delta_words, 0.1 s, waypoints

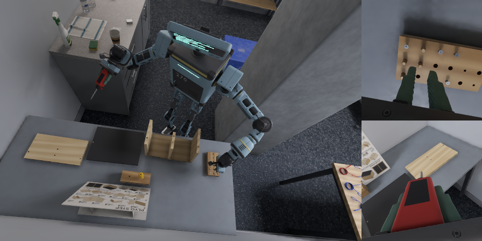R -363 899 744, -48 58 -66, -81 0 58, 42. L 450 1218 305, 1 100 0, 12 0 99, 20. Base. Camera 2058, 13 87 48, 99 -15 0

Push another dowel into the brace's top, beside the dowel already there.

R right 0 tipaway 0 close 10 L left 3 down 28 near 2 tipaway 0 B500500500
